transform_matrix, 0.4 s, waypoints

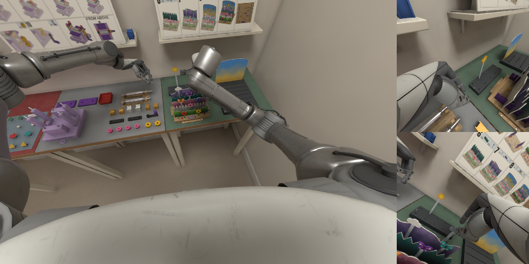R 700 -58 195, 28 1 -96, 96 7 28, 4, tips 16 36 134, 17 65 136, 7 48 75, -11 44 70. L 764 196 136, -25 -47 -85, -94 33 9, 4, tips 16 -36 134, 17 -65 136, 7 -47 80, -11 -44 71. Base. Camera 124 -6 621, 50 -5 -86, -11 -99 0
right matrix: -0.065 0.957 0.284 0.700 0.998 0.066 0.006 -0.058 -0.013 0.284 -0.959 0.195; gripper: 0.004; thumb: 0.016 0.036 0.134; index: 0.017 0.065 0.136; middle: 0.007 0.048 0.075; ring: -0.011 0.044 0.070
left matrix: -0.241 -0.938 -0.250 0.764 -0.818 0.335 -0.468 0.196 0.523 0.091 -0.848 0.136; gripper: 0.004; thumb: 0.016 -0.036 0.134; index: 0.017 -0.065 0.136; middle: 0.007 -0.047 0.080; ring: -0.011 -0.044 0.071
base: 0.000 0.000 0.000

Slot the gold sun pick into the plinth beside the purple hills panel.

right matrix: -0.082 0.958 0.276 0.722 0.997 0.080 0.018 -0.007 -0.005 0.277 -0.961 0.216; index: 0.016 0.065 0.136; middle: 0.007 0.048 0.078; ring: -0.011 0.044 0.071
left matrix: -0.241 -0.938 -0.250 0.764 -0.818 0.335 -0.468 0.196 0.523 0.091 -0.847 0.136; thumb: 0.016 -0.037 0.134; index: 0.017 -0.065 0.135
